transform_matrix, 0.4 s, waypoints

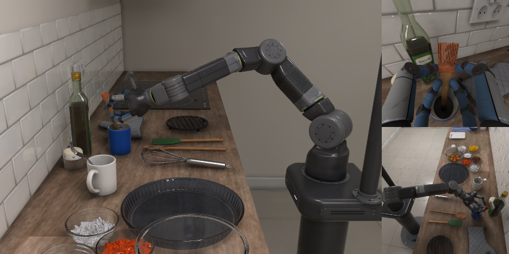R 768 -49 150, 87 -32 -39, -50 -57 -65, 34, tips 0 -29 146, 33 3 146, 2 21 146, -20 -1 146. Camera 516 1296 563, -1 -94 -33, -100 1 1
matrix: 0.014 -0.500 0.866 0.768 -0.760 -0.568 -0.316 -0.049 0.650 -0.654 -0.388 0.150; gripper: 0.034; thumb: 0.000 -0.029 0.146; index: 0.033 0.003 0.146; middle: 0.002 0.021 0.146; ring: -0.020 -0.001 0.146

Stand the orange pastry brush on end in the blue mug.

matrix: 0.015 -0.501 0.865 0.768 -0.760 -0.568 -0.315 -0.048 0.650 -0.653 -0.389 0.144; gripper: 0.019; thumb: 0.000 -0.016 0.140; index: 0.013 -0.007 0.138; middle: -0.003 0.009 0.141; ring: -0.009 0.007 0.141
